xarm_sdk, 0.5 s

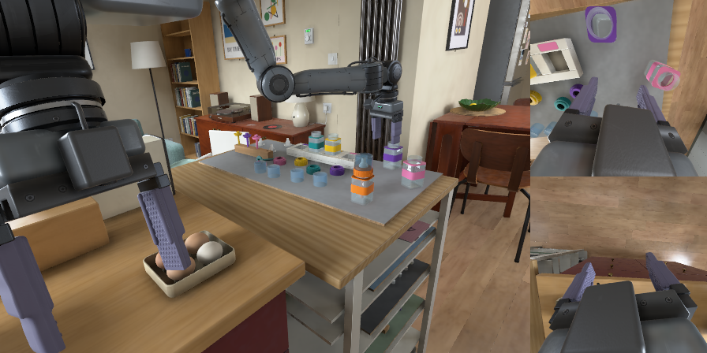R 385 -342 279, 33 -9 -94, -2 -100 9, 94. L 379 616 152, 4 7 -100, 84 -54 0, 72. Base. Camera 588 -433 436, -52 77 -37, 84 53 -7
right.set_servo_cartesian([385.5, -341.6, 278.9, 174.4, -19.3, 0.9])
right.set_gripper_position(850)
left.set_servo_cartesian([379.1, 615.8, 152.0, -179.8, -4.7, 57.4])
left.set_gripper_position(654)
base.move(0.0, 0.0, 0.0)

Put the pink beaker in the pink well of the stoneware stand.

right.set_servo_cartesian([385.4, -341.7, 278.9, 174.4, -19.3, 0.9])
left.set_servo_cartesian([474.7, 573.4, 139.1, -180.0, -0.1, 50.3])
base.move(0.0, -0.2, 0.0)
